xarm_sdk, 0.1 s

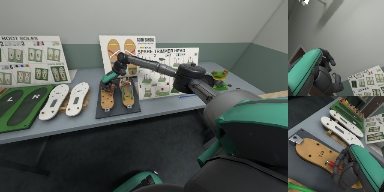R 607 -112 42, -6 2 -100, 31 95 0, 0, tips 18 37 106, 19 52 108, 6 43 65, -10 41 58, -21 40 53. L 476 232 586, 76 0 -66, -66 0 -76, 15, tips 17 -25 107, 17 -68 108, 7 -43 75, -10 -40 66, -21 -39 60. Base. Head -30 38. Camera 127 -44 454, 60 -40 -70, -50 -86 6
right.set_servo_cartesian([607.4, -111.8, 41.7, -179.9, -3.7, 162.1])
right.set_gripper_position(0)
right.move_thumb(18.0, 37.2, 106.2)
right.move_index(19.2, 52.3, 108.0)
right.move_middle(6.3, 43.4, 65.1)
right.move_ring(-9.7, 40.8, 57.9)
right.move_little(-21.3, 40.2, 52.5)
left.set_servo_cartesian([476.0, 231.6, 585.5, -131.0, 0.1, -89.9])
left.set_gripper_position(135)
left.move_thumb(17.1, -25.5, 106.6)
left.move_index(17.2, -68.1, 107.7)
left.move_middle(6.5, -43.3, 74.5)
left.move_ring(-9.9, -40.1, 66.1)
left.move_little(-21.4, -39.5, 59.5)
base.move(0.0, 0.0, 0.0)
head.move(-30.4, 38.3)

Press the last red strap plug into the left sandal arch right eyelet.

right.set_servo_cartesian([607.2, -112.1, 42.8, -179.9, -3.7, 162.1])
right.move_thumb(18.9, 48.7, 100.2)
right.move_index(21.6, 41.4, 101.0)
right.move_middle(6.3, 44.4, 63.1)
right.move_ring(-9.8, 41.7, 56.7)
right.move_little(-21.1, 40.6, 51.8)
left.set_servo_cartesian([475.9, 231.7, 585.5, -131.0, 0.1, -89.9])
left.set_gripper_position(136)
left.move_thumb(16.8, -25.3, 106.6)
left.move_index(16.7, -68.1, 107.6)
left.move_middle(6.5, -43.3, 74.6)
left.move_ring(-10.0, -40.3, 65.6)
left.move_little(-21.2, -39.5, 59.6)
base.move(0.0, 0.1, 0.0)
